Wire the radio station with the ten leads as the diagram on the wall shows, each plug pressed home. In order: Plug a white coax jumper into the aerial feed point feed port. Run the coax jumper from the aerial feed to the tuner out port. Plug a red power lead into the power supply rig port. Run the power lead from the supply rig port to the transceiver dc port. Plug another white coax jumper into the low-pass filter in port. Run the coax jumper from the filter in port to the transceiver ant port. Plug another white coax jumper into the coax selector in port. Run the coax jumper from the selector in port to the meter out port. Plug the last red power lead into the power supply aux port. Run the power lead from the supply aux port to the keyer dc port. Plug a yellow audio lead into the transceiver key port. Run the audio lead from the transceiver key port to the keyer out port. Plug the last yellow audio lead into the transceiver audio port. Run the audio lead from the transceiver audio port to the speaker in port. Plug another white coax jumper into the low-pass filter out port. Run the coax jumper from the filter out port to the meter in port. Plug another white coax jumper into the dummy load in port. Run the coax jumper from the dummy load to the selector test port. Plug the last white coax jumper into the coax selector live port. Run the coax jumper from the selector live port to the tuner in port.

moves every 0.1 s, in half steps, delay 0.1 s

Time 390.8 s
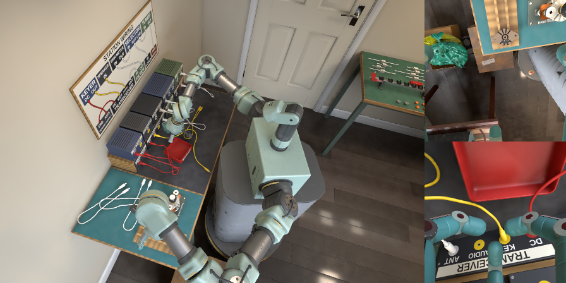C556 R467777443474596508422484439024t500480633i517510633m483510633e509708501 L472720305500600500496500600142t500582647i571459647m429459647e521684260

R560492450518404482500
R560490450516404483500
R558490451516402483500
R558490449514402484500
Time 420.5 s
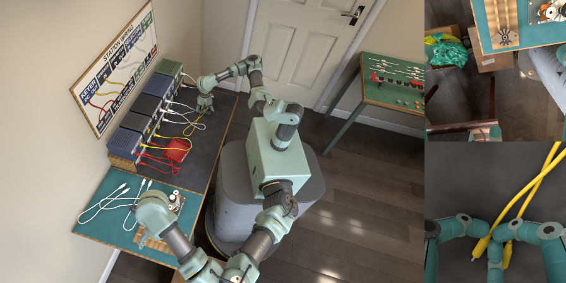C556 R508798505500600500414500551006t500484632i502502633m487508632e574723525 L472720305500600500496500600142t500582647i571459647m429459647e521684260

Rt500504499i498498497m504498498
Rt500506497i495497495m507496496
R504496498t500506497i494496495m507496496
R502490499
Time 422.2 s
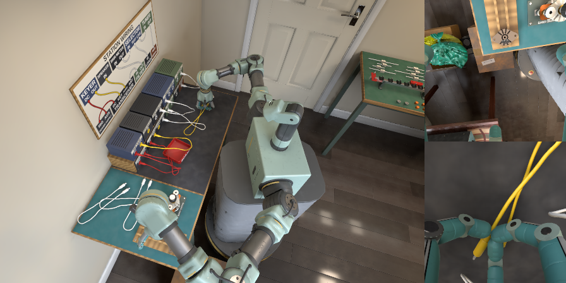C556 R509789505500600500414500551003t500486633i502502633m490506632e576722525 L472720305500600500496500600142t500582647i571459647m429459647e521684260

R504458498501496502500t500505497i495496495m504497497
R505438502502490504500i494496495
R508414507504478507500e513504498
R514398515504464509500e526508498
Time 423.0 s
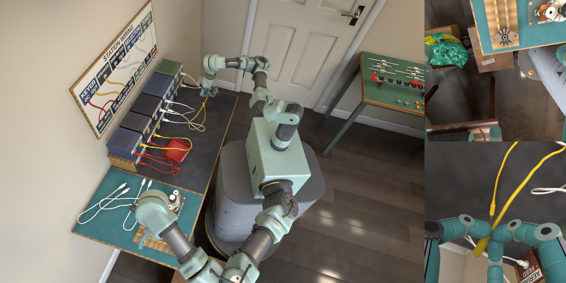C556 R512761511487599504401487510002t500487633i502502633m491506632e584725524 L472720305500600500496500600142t500582647i571459647m429459647e521684260

R530388539528408520500
R530388539530408521500e537486493
R530388539534410519500m506497496e541472493
R527386536537414517500e539462494
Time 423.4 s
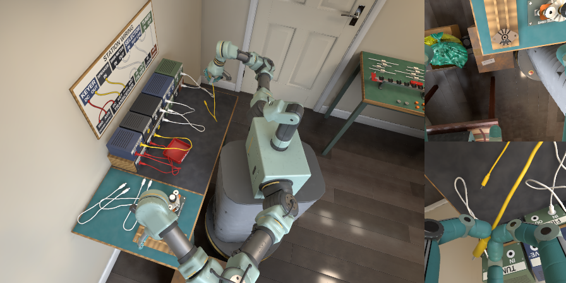C556 R516742518471595509413478455002t500487633i502502633m491505631e592724523 L472720305500600500496500600142t500582647i571459647m429459647e521684260

R516380528540422518500e523458497
R500374518539432521500e506456499 Le498502501
R479368503537446526500e490450503 Le500502500
R462364492535458530500e470450506
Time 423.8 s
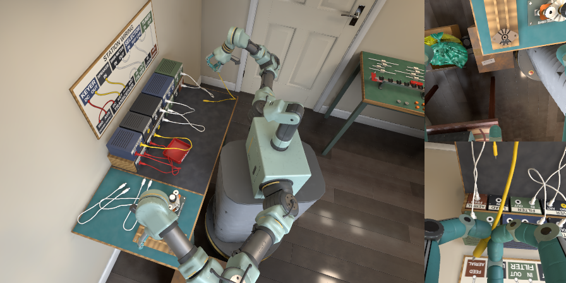C556 R517721522455588515442484420002t500487633i502502633m491505631e594716522 L472720305500600500496500600142t500582647i571459647m429459647e521684260

R447358479531470531500e443448510
R440358474529478532500e421452512
R447380475523484529500e419468511
R461408479518490522500e421480508
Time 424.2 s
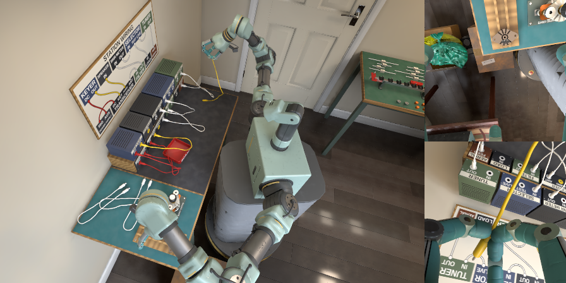C556 R507698519438575521458490410002t500487633i502502633m491505631e584708524 L471720305500600500496500600142t500582647i571459647m429459647e521684260

R472426485513492518500e436488505
R478434486511494517500e452484501
R481430485511494517500e479468497
R487420482513494518500e505448491
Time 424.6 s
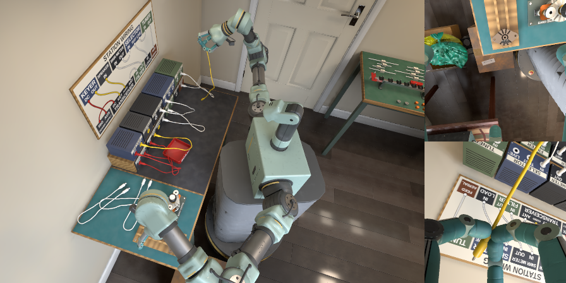C556 R501684516429566523464493407002t500487633i502502633m491505631e575704525 L471720305500600500496500600142t500582647i571459647m429459647e521684260

R497414479513494518500
R512418479511496517500
R528432480507496514500
R540448482505498511500
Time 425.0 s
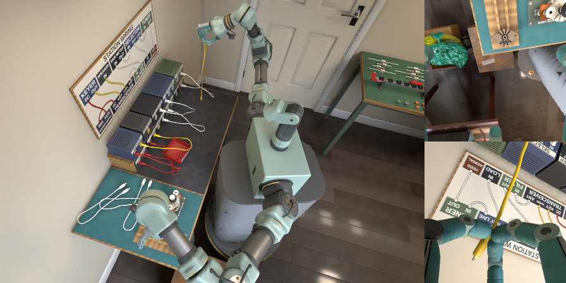C556 R503671513423558525466496406002t500487633i502502633m491505631e580695522 L472720305500600500496500600142t500582647i571459647m429459647e521684260

R546466484
R548486485502500504500t500505498i494496496m504498498
R548506483
R544526481t500505497
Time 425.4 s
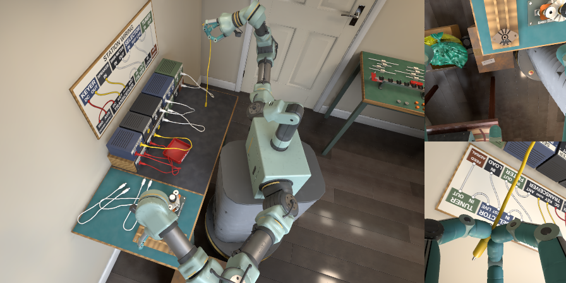C556 R510669511421556526467496406002t500487633i502502633m491506632e585694521 L472720305500600500496500600142t500582647i571459647m429459647e521684260

R531546473498500496500t500504497i495496496m503498498
R511562463496500493500e513524503
R483576452496500488500t500505497m504498497e499514503
R457590441494500483500i494495495m505497497e480504505
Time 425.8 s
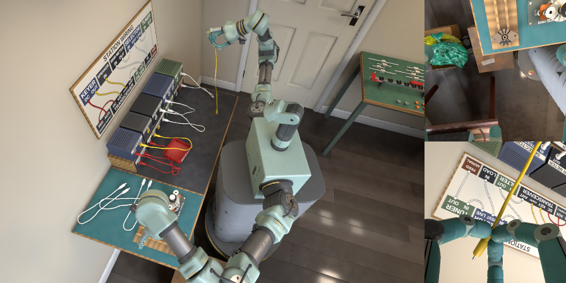C556 R512679506423559525466496406002t500487633i502502633m490506632e588699522 L472720305500600500496500600142t500582647i571459647m429459647e521684260

R440600432494500478500e454494507
R426606427493500477500m504498497e440482505
R424612426493500477500m504497497
R428614426490498476500t500506496i493495494m505497496
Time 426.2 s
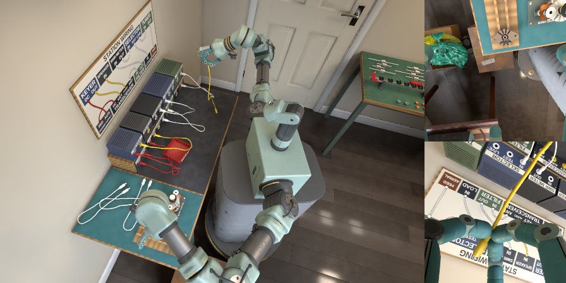C556 R500697494432569523465497406002t500487633i502502633m491506632e580696523 L471720305500600500496500600142t500582647i571459647m429459647e521684260

R436616429490498476500t500507496i492494493m506496496e450448489
R441620431490498476500e449436483
R447624433490500476500e445420474
R451630433489500474500e430410463
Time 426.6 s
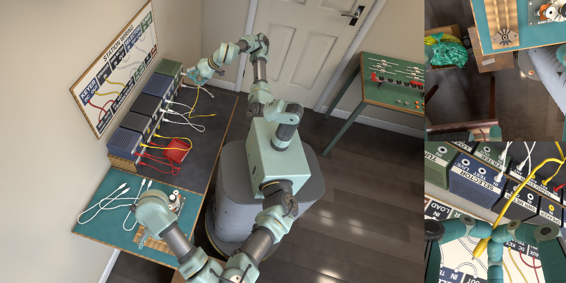C556 R490719482443580519465497406002t500487633i502502633m491505632e571686520 L472720305500600500496500600142t500582647i571459647m429459647e521684260

R454630434490498471500e414396447
R455632435490498471500e389404439
R453632436490498471500e365436439
R452636434489498472500
